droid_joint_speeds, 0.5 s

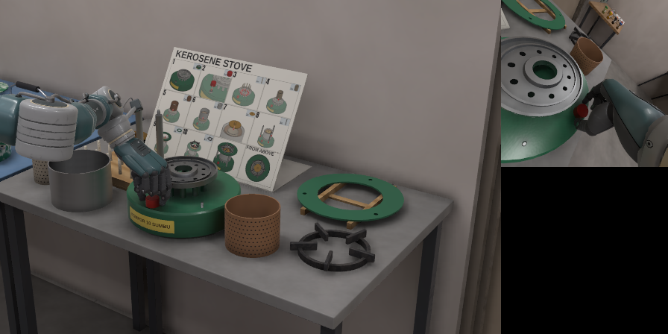R joints 47 89 -62 121 48 -93 117, 392 -454 84, 3 0 -100, 16 -99 0, 21, tips 16 22 125, 15 72 125, 7 44 74, -9 40 66, -22 40 59. Torso joints 617. Base. Camera -742 -1520 840, 75 53 -40, 58 -81 1

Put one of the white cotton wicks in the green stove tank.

[0.15, 0.03, 0.19, 0.07, 0.16, -0.19, -0.23, 0.79, 0.000, 0.000, 0.000, 0.000, 0.000, 0.000, 0.000, 0.000, 0.000, 0.000, 0.000, 0.000, 0.002, -0.002, 0.002, 0.000, 0.000, 0.000, 0.000]
